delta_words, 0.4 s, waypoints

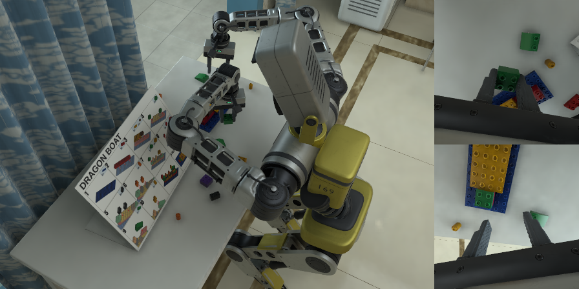R -3 1181 1271, -6 99 -10, -99 -5 12, 54. L 32 1196 1044, 0 100 -1, -99 0 -11, 31. Base. Camera 1274, 0 79 61, 100 0 0

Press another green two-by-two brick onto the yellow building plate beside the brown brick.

R left 16 up 3 away 23 tipaway 5 ccw 15 tipright 2 L left 69 down 3 away 34 tipaway 1 cw 29 close 31 B500500500
